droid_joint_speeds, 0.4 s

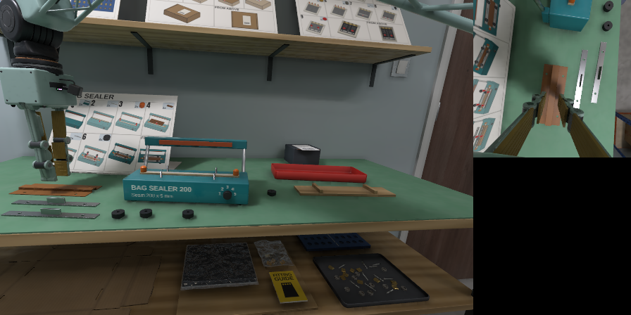R joints 29 60 53 0 68 158, 929 -509 58, -1 0 -100, 13 99 0, 34. Torso joints 25. Base. Camera 541 101 237, -14 -96 -23, -99 13 4

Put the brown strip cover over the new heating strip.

[0.00, 0.01, -0.01, 0.00, 0.00, 0.00, 0.81, 0.000, 0.000, 0.000, 0.000]
